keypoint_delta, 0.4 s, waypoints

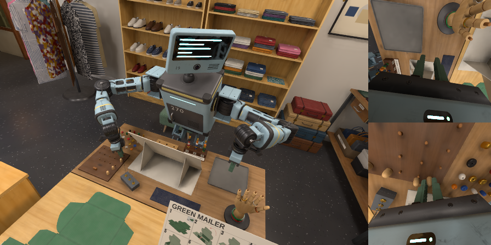R -311 880 780, 17 98 3, -17 0 98, 13. L 299 673 560, -1 100 -1, -46 -1 -89, 23. Base. Camera 1703, 6 60 80, 100 -10 0

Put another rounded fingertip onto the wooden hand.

R476342493497500516486502484 L500500500 B500500500
